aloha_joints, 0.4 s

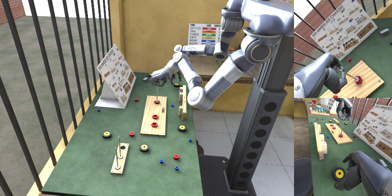R joints 91 40 -79 64 85 -87 -70, 344 -365 35, -28 31 -91, 70 71 3, 47, tips 15 4 125, 15 89 125, 6 44 74, -10 40 66, -22 39 60. L joints -5 38 -65 84 -3 -80 62, 471 -104 128, 9 -1 -100, -98 15 -9, 0, tips 17 -37 106, 19 -52 108, 7 -45 63, -10 -42 56, -22 -42 51. Torso joints 679. Base. Camera 424 1051 776, 8 -84 -53, -99 -10 1
[-0.092, 0.658, -1.131, 1.461, -0.054, -1.394, 1.091, 0.00, 0.017, -0.037, 0.106, 0.019, -0.052, 0.108, 0.007, -0.045, 0.063, -0.010, -0.042, 0.056, -0.022, -0.042, 0.051, 1.585, 0.702, -1.381, 1.115, 1.480, -1.521, -1.213, 0.49, 0.015, 0.004, 0.125, 0.015, 0.089, 0.125, 0.006, 0.044, 0.074, -0.010, 0.040, 0.066, -0.022, 0.039, 0.060, 0.679, 0.000, 0.000, 0.000]

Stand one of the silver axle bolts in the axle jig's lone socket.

[-0.100, 0.656, -1.131, 1.452, -0.058, -1.389, 1.097, 0.00, 0.018, -0.042, 0.104, 0.020, -0.048, 0.105, 0.007, -0.044, 0.063, -0.010, -0.043, 0.056, -0.021, -0.042, 0.051, 1.585, 0.702, -1.381, 1.115, 1.480, -1.521, -1.213, 0.49, 0.015, 0.004, 0.125, 0.015, 0.089, 0.126, 0.006, 0.044, 0.074, -0.010, 0.041, 0.066, -0.021, 0.039, 0.060, 0.679, 0.000, 0.000, 0.000]
